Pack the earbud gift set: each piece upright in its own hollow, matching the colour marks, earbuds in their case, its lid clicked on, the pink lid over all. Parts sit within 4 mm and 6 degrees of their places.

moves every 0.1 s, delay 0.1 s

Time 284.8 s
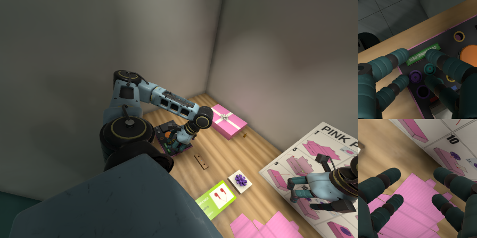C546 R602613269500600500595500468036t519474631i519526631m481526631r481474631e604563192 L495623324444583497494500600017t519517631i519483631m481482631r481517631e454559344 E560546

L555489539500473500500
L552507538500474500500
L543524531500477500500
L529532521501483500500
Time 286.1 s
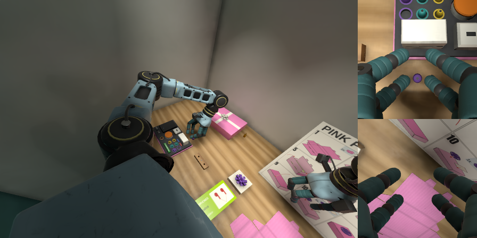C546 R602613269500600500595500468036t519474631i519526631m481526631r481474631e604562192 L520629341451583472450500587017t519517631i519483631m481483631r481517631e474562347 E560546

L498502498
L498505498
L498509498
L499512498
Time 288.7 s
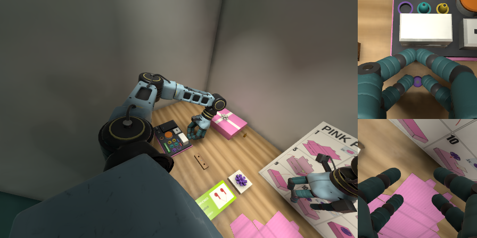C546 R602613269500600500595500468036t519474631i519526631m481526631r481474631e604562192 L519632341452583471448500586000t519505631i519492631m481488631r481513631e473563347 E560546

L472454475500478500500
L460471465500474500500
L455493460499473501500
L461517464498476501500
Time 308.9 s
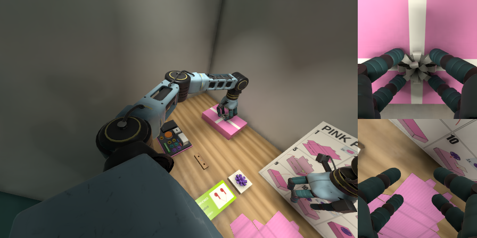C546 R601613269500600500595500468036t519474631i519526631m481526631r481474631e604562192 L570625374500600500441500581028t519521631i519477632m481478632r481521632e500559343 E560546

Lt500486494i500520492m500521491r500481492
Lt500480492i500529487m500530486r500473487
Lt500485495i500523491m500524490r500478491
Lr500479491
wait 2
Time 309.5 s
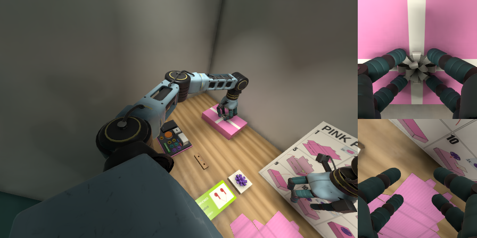C546 R601613269500600500595500468036t519474631i519526631m481526631r481474631e604562192 L570626374500600500441500581023t519518630i519480631m481480631r481519631e499559343 E560546

hold
L500497498
L499491498
L497484497
L485473494e484487507
L472466489500501500500e466483510
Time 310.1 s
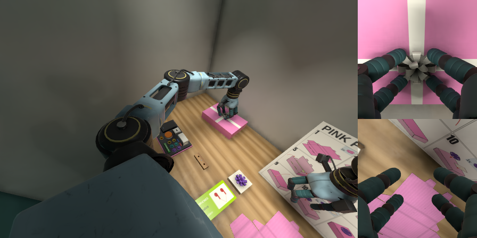C546 R601613269500600500595500468036t519474631i519526631m481526631r481474631e604562192 L569623373500600500441500581023t519518630i519480631m481480631r481519631e499559344 E560546

L454466483500502500500t499484494i500525489m500526488r500476489
L441472478500503500500t499482493i500528487m500529486r500473487
L433481475t499480491i500531485m500532484r500471485
L430488474499503501500
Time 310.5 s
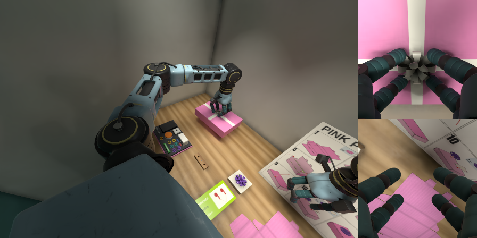C546 R601613269500600500595500468036t519474631i519526631m481526631r481474631e604562192 L554613368501600501443499582022t519518630i519480631m481480631r481518631e482554347 E560546

L429493473499503501500
L428496473499504501500t499481492
L428498473499503501500
L428499473499503501500
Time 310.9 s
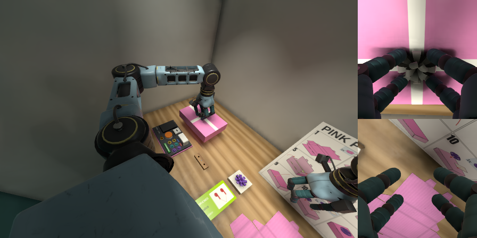C546 R602613269500600500595500468036t519474631i519526631m481526631r481474631e604562192 L530610359501600502446499584022t519518630i519480631m481480631r481518631e457554345 E560546

Re500499501 L428499473499503502500e436505464
L429499473499503502500e439505457
L433500474e444508452
L440500477498502501500
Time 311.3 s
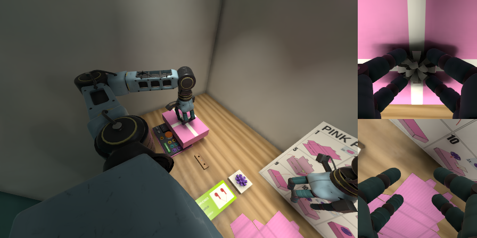C546 R602613269500600500595500468036t519474631i519526631m481526631r481474631e604562192 L506610350501600502449499586022t519518630i519480631m481480631r481518631e434555332 E560546

L457502483
L473504489499501501500
L487504494
hold
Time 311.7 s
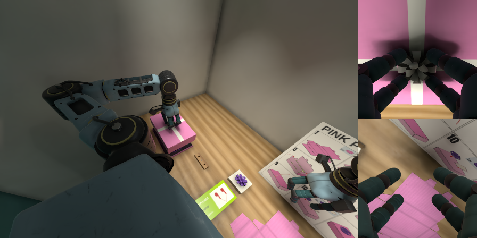C546 R602613269500600500595500468036t519474631i519526631m481526631r481474631e605562192 L492611345501600501450500587022t519518630i519480631m481480631r481518631e421557318 E560546

hold
hold
L499500498
L499502498500501500500
L499503498
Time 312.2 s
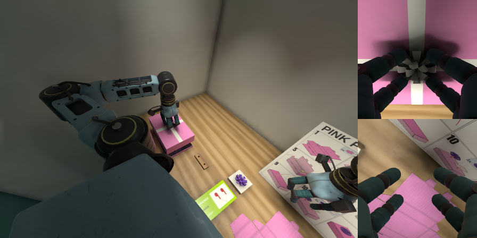C546 R602613269500600500595500468036t519474631i519526631m481526631r481474631e604562192 L491612344500600500450500587022t519518630i519480631m481480631r481518631e420557317 E560546

L499504499
L499508499
L499514499
L500518498
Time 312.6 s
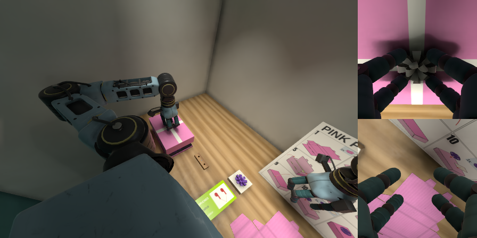C546 R602613269500600500595500468036t519474631i519526631m481526631r481474631e604562192 L491614344500600500451500587022t519518630i519480631m481480631r481518631e419556316 E560546

L500519498
L500517498
L499515499
L499513499e501504501
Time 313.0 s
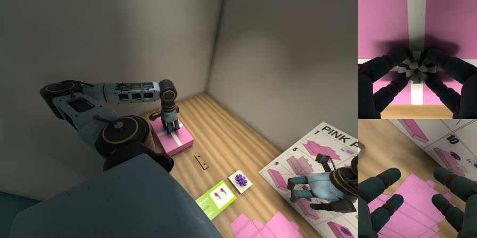C546 R602613269500600500595500468036t519474631i519526631m481526631r481474631e604562192 L491620344500600500451500587022t519518630i519480631m481480631r481518631e420555317 E560546

L499510499e501504501
L499510499e502503502
hold
hold
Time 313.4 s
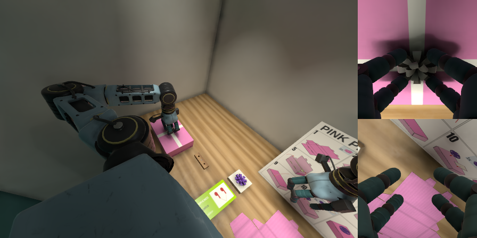C546 R602613269500600500595500468036t519474631i519526631m481526631r481474631e605562193 L491622345501600501451500587021t519518630i519480630m481481630r481518630e420556318 E560546

hold
L499497500
L499484499
L499472499
L499464497
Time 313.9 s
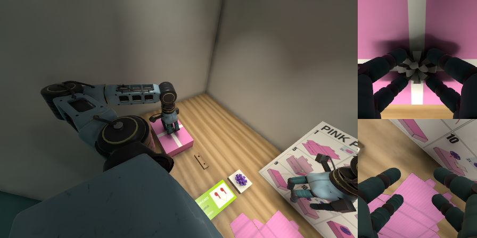C546 R602613269500600500595500468036t519474631i519526631m481526631r481474631e604562192 L491621344500600500451500587022t519518630i519480630m481481630r481518630e420556317 E560546

L499473496
L500485497
L500495499500500500500
hold
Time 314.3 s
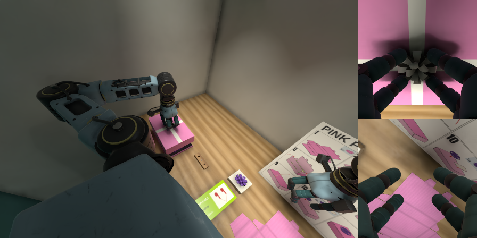C546 R602613269500600500595500468036t519474631i519526631m481526631r481474631e604562192 L491612344500600501451500587022t519518630i519480630m481481630r481518630e419556316 E560546

hold
L500501499
L500502500
L500503501
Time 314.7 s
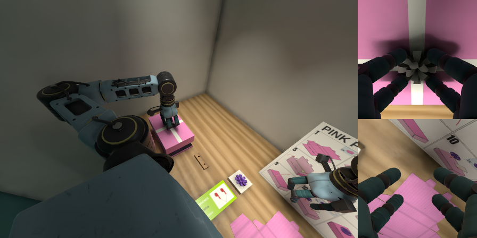C546 R602613269500600500595500468036t519474631i519526631m481526631r481474631e604562192 L491612344500600500451500587022t519518630i519480630m481481630r481518630e419556316 E560546

L500504500
L500509499e501504501
L500514499e500503501
L500518499
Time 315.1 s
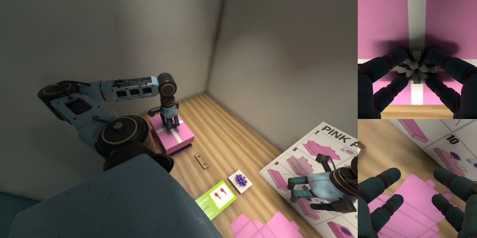C546 R602613269500600500595500468036t519474631i519526631m481526631r481474631e604562192 L491614344500600500451500587022t519518630i519480630m481481630r481518630e419556316 E560546

L499519499
L499518498
L499515499
L499513498
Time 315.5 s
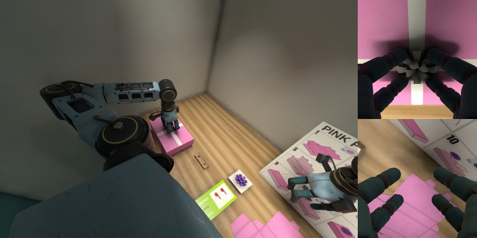C546 R602613269500600500595500468036t519474631i519526631m481526631r481474631e604562192 L491620344500600500451500587022t519518630i519480630m481481630r481518630e420556317 E560546

L500510499
L500506499
L500502499
hold
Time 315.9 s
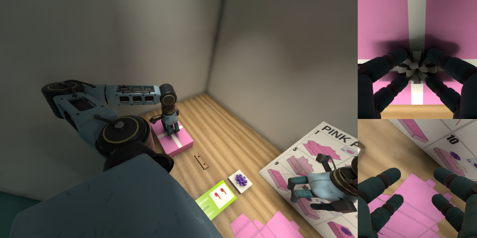C546 R602613269500600500595500468036t519474631i519526631m481526631r481474631e604562192 L491624344500600500451500587021t519518630i519480630m481481630r481518630e420555318 E560546

hold
Lt500490496i500516494m500516494r500484494
Lt500501500i500499500m500500501r500501500
Lt500502500i500498500m500498500r500502500
Lt500504500i500496500m500496500r500503500
Lt499509500i500491500m500490500r500509500
Lt499511500i500489500m500489500r500511500
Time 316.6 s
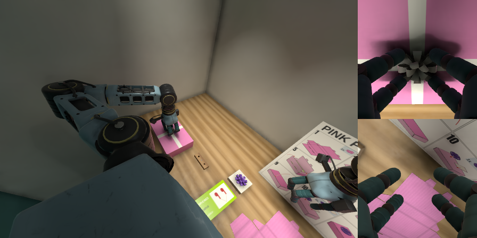C546 R602613269500600500595500468036t519474631i519526631m481526631r481474631e604562192 L491624344501600500451500587027t519521630i519478630m481479631r481521631e420555318 E560546

Li500488500m500488500r500511500
Lt500503501i500491501m500490500r500508500
L500498498i500493500r500502500
L500495498i500497500m500497500
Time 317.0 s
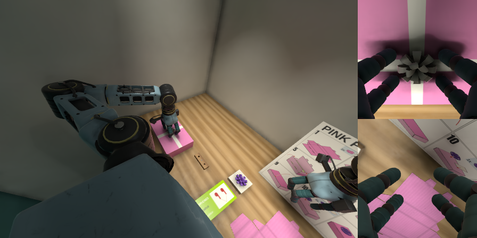C546 R602613269500600500595500468036t519474631i519526631m481526631r481474631e604562192 L491624344501600500451500587048t519531631i519468630m481468631r481532631e420555318 E560546

L499489499t500493499i500511499m500512499r500488499
L499481499t500486496i500525495m500525495r500478495
L500467499t500481494i500532491m500532491r500470491e498505497
Re499504502 L500449499t500506501i500495501m500495501r500507501
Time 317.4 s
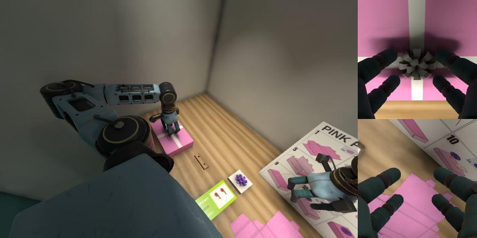C546 R602613269500600500595500468036t519474631i519526631m481526631r481474631e604562192 L491621344500600500451500587034t519525630i519474630m481475630r481524630e420555317 E560546

L500438499r500516504
L500436498m500481505
L500446498
L500461498e506494509
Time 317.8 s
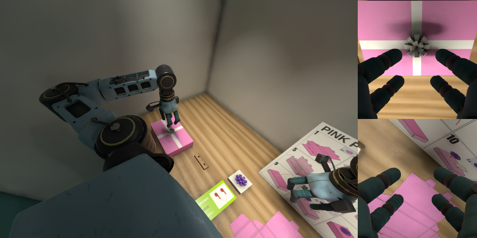C546 R602613269500600500595500468036t519474631i519526631m481526631r481474631e604563192 L491603344501600501451500587040t519529631i519473630m481473630r481527631e420557317 E560546

L500477499e503491506
L499489499e503494503
Le500497501
hold
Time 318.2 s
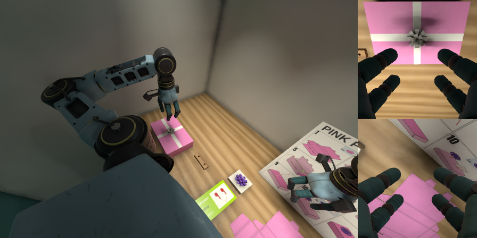C546 R602613269500600500595500468036t519474631i519526631m481526631r481474631e604563192 L491592344500600501451500587045t519531631i519470631m481470631r481530631e421555319 E560546

hold
hold
hold
hold
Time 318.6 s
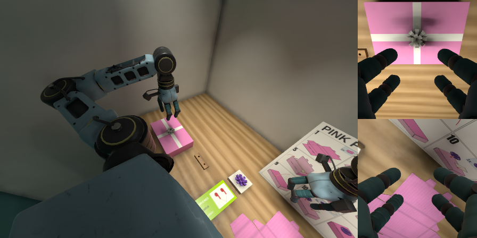C546 R602613269500600500595500468036t519474631i519526631m481526631r481474631e604563192 L491592344500600500451500587045t519531631i519470631m481470631r481530631e421555318 E560546

hold
hold
hold
hold
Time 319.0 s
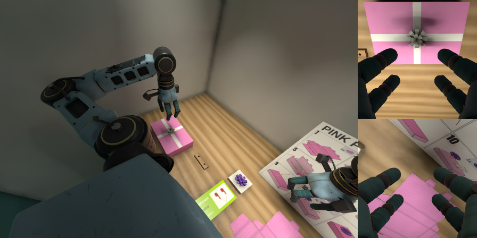C546 R602613269500600500595500468036t519474631i519526631m481526631r481474631e604563192 L491592344500600500451500587045t519531631i519470631m481470631r481530631e421555318 E560546

done
